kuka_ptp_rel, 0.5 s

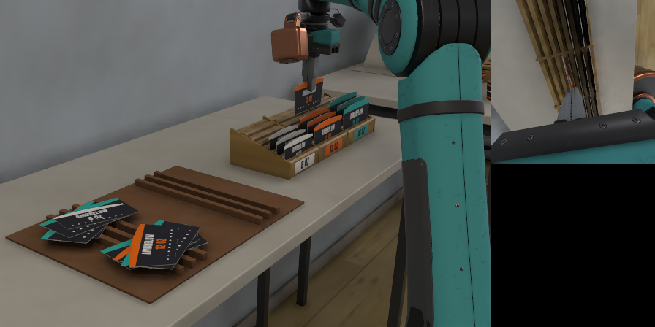R joints 50 17 75 0 88 -136, 558 -587 144, 0 0 -100, -100 6 0, 0. Camera 16 602 430, 48 -81 -34, -86 -51 2

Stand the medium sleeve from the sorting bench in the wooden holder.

PTP_REL {A1 -0.01, A2 0.05, A3 3.90, A4 0.00, A5 -3.95, A6 0.01}
